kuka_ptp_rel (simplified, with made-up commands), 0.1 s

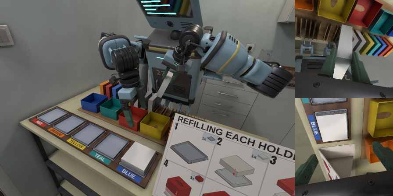R joints 129 4 -100 61 -63 82 136, 571 32 1024, -7 21 -98, -99 -14 4, 110. L joints 119 35 -67 114 121 -91 93, 365 67 1110, -26 -38 -89, 19 -92 34, 28. Torso joints 417. Base. Camera 948 252 1339, -78 -38 -49, -47 88 5

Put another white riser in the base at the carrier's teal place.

R: PTP_REL {A1 0.50, A2 2.06, A3 2.41, A4 1.80, A5 2.07, A6 0.29, A7 -1.60}
L: PTP_REL {A1 -0.85, A2 2.87, A3 1.06, A4 -1.48, A5 0.07, A6 1.84, A7 -2.76}
L: GRIP(23.1)
